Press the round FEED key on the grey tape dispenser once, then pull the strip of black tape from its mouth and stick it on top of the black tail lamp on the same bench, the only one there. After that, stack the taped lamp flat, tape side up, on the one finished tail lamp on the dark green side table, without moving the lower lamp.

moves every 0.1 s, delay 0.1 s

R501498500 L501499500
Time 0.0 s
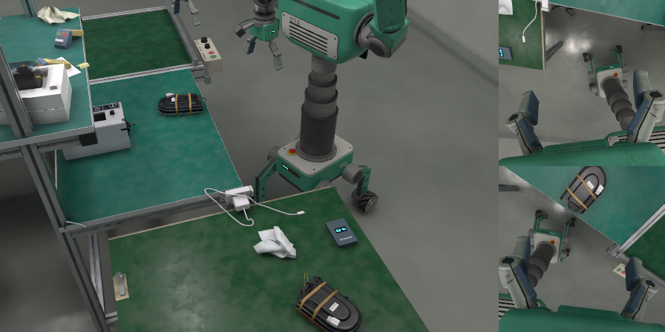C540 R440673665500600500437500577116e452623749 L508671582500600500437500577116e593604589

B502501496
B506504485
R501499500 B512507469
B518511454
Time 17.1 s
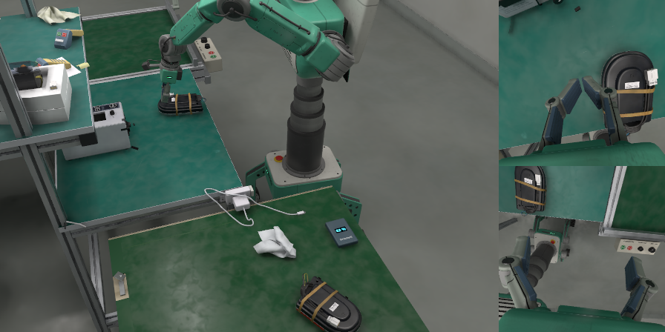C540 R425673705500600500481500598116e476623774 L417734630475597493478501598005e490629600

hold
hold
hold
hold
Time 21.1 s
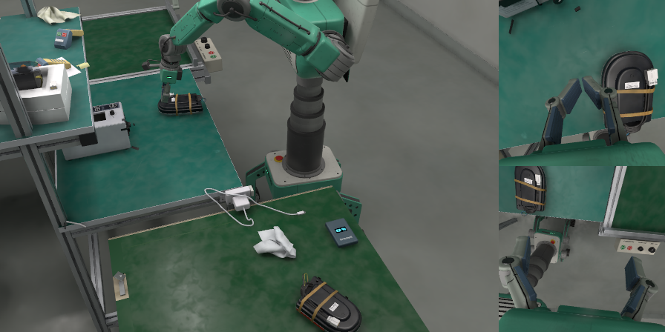C540 R425673705500600500481500598116e476623774 L417734630475597493478501598005e490629600

hold
hold
hold
hold
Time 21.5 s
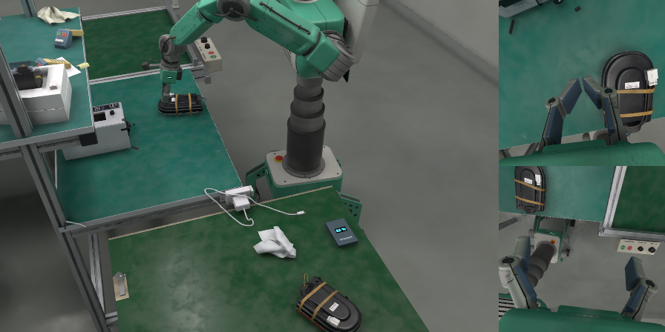C540 R425673705500600500481500598116e476623774 L417734630475597493478501598005e490629600

hold
hold
hold
hold
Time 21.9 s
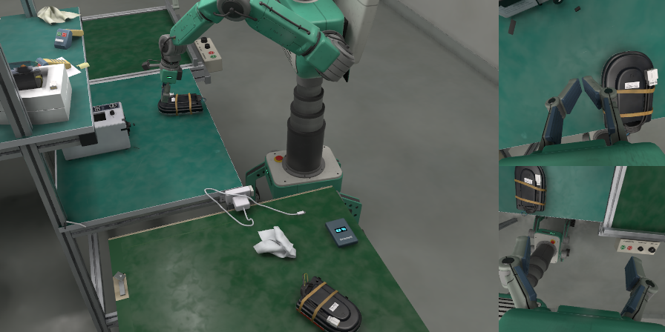C540 R425673705500600500481500598116e476623774 L417734630475597493478501598005e490629600

hold
hold
hold
hold
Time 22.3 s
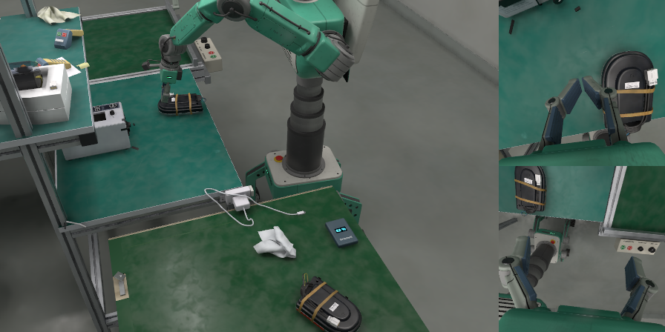C540 R425673705500600500481500598116e476623774 L417734630475597493478501598005e490629600

hold
hold
hold
hold
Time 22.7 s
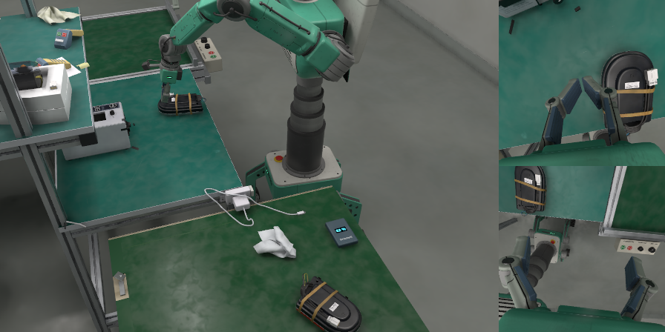C540 R425673705500600500481500598116e476623774 L417734630475597493478501598005e490629600

hold
hold
hold
hold
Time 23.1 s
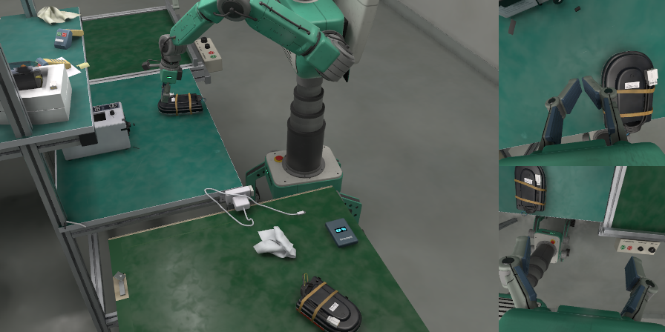C540 R425673705500600500481500598116e476623774 L417734630475597493478501598005e490629600

hold
hold
hold
hold
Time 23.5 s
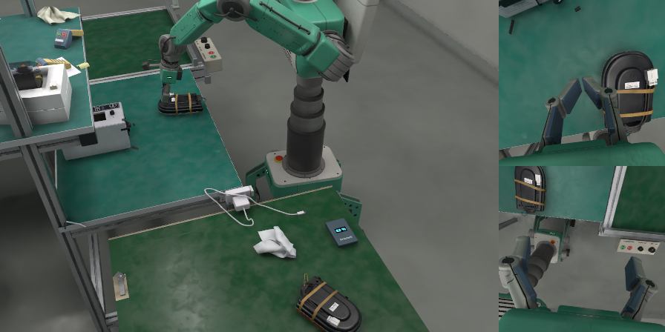C540 R425673705500600500481500598116e476623774 L417734630475597493478501598005e490629600

hold
hold
hold
hold
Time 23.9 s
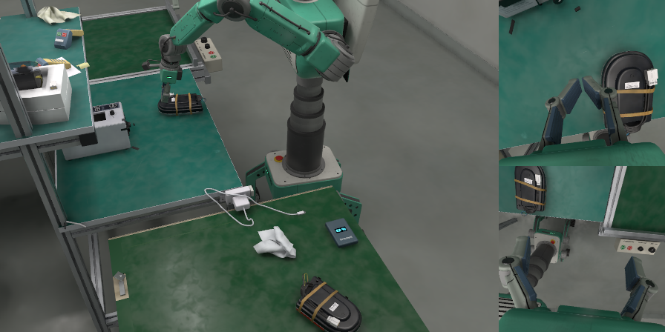C540 R425673705500600500481500598116e476623774 L417734630475597493478501598005e490629600

hold
hold
hold
hold
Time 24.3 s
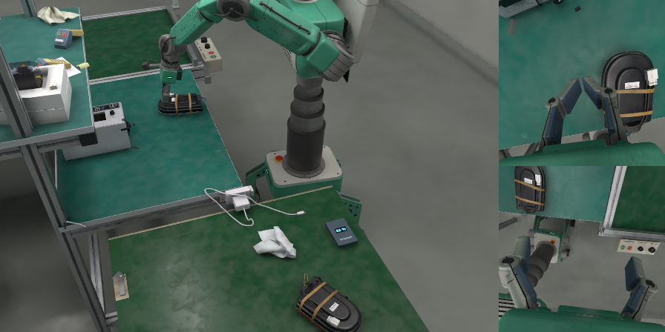C540 R425673705500600500481500598116e476623774 L417734630475597493478501598005e490629600

hold
hold
hold
hold
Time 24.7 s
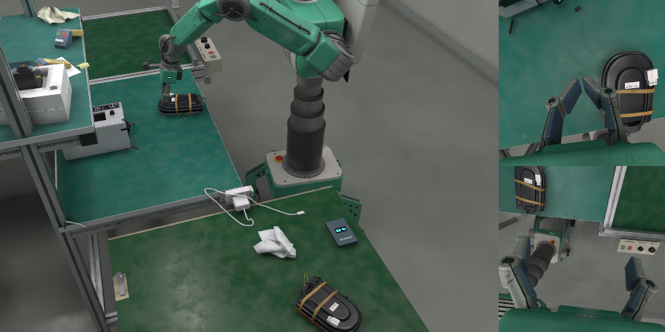C540 R425673705500600500481500598116e476623774 L417734630475597493478501598005e490629600

hold
hold
hold
hold
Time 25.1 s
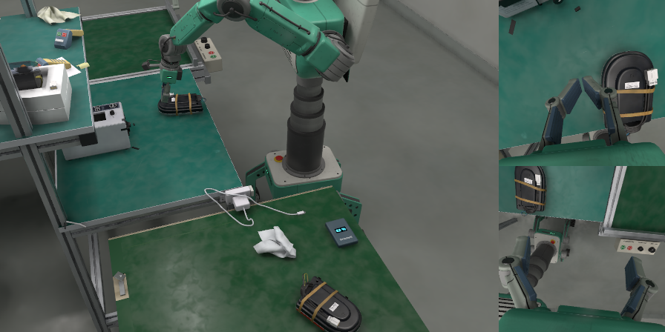C540 R425673705500600500481500598116e476623774 L417734630475597493478501598005e490629600

hold
hold
hold
hold
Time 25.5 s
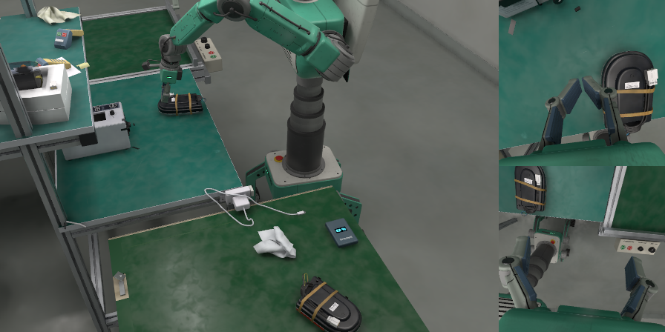C540 R425673705500600500481500598116e476623774 L417734630475597493478501598005e490629600

hold
hold
hold
hold
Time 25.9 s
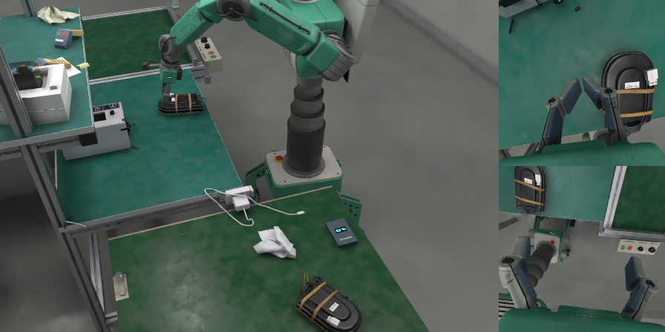C540 R425673705500600500481500598116e476623774 L417734630475597493478501598005e490629600

hold
hold
hold
hold
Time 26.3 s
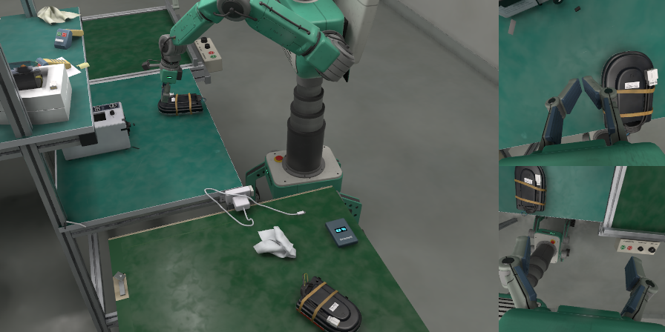C540 R425673705500600500481500598116e476623774 L417734630475597493478501598005e490629600

hold
hold
hold
hold
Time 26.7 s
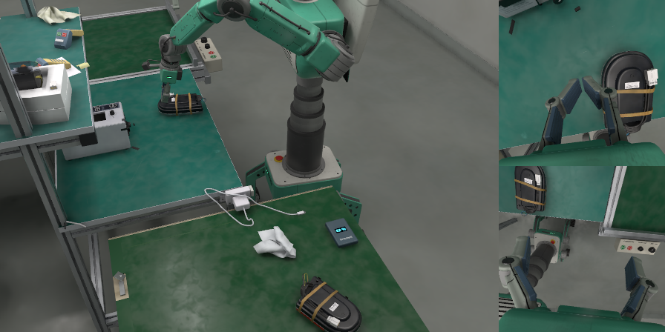C540 R425673705500600500481500598116e476623774 L417734630475597493478501598005e490629600

hold
hold
hold
hold
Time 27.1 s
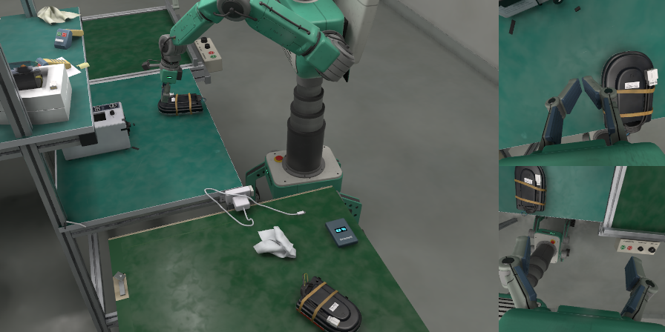C540 R425673705500600500481500598116e476623774 L417734630475597493478501598005e490629600

hold
hold
hold
hold
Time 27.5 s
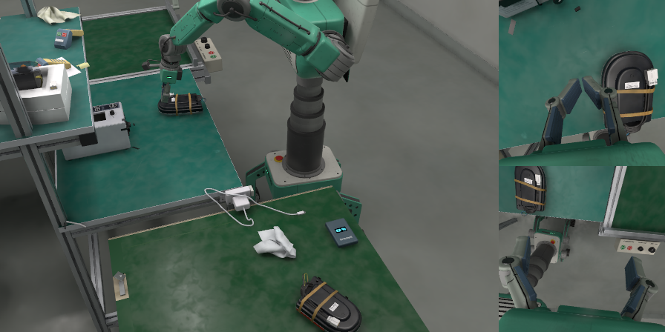C540 R425673705500600500481500598116e476623774 L417734630475597493478501598005e490629600

hold
hold
hold
hold
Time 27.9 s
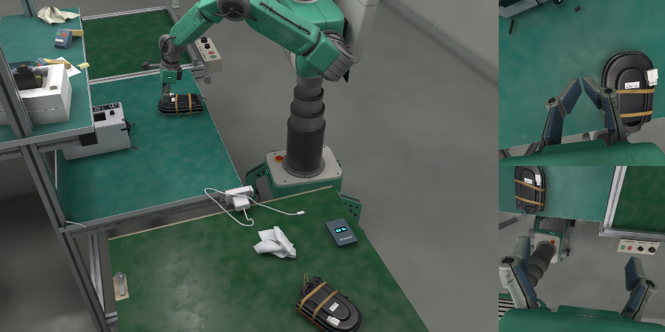C540 R425673705500600500481500598116e476623774 L417734630475597493478501598005e490629600

hold
hold
hold
hold
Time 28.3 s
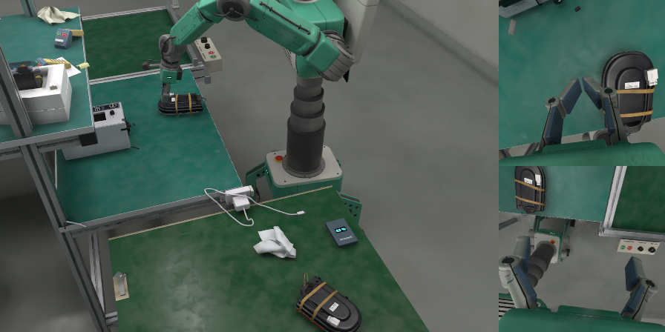C540 R425673705500600500481500598116e476623774 L417734630475597493478501598005e490629600

hold
hold
hold
hold
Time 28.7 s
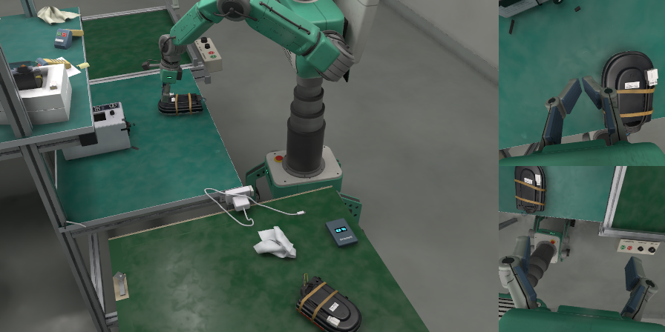C540 R425673705500600500481500598116e476623774 L417734630475597493478501598005e490629600

hold
hold
hold
hold
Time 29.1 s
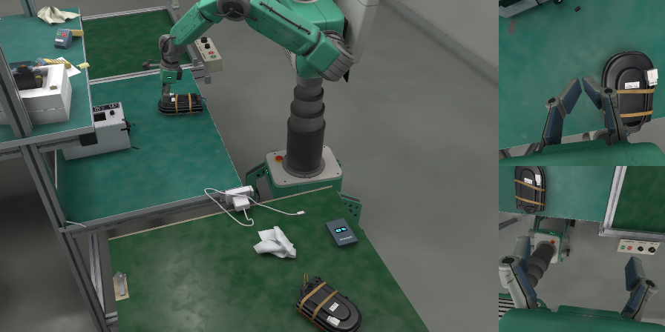C540 R425673705500600500481500598116e476623774 L417734630475597493478501598005e490629600

hold
hold
hold
hold
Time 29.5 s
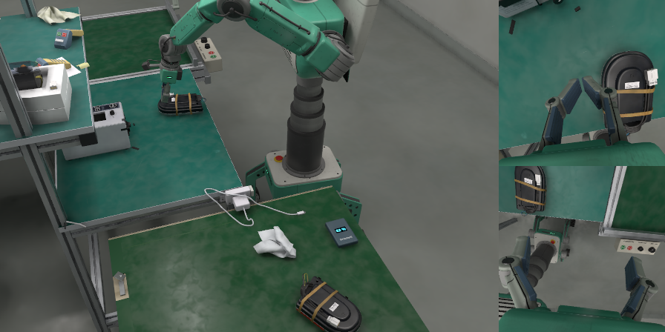C540 R425673705500600500481500598116e476623774 L417734630475597493478501598005e490629600

hold
hold
hold
hold
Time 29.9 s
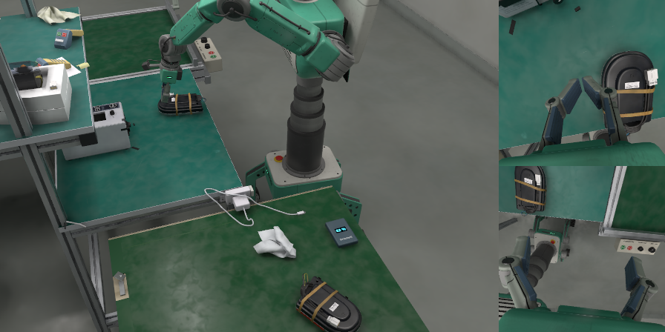C540 R425673705500600500481500598116e476623774 L417734630475597493478501598005e490629600

hold
hold
hold
hold
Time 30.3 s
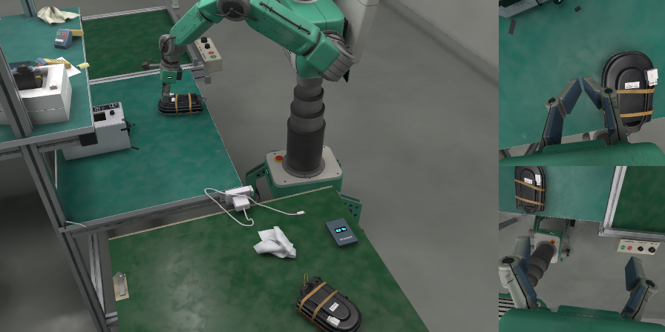C540 R425673705500600500481500598116e476623774 L417734630475597493478501598005e490629600

hold
hold
hold
hold
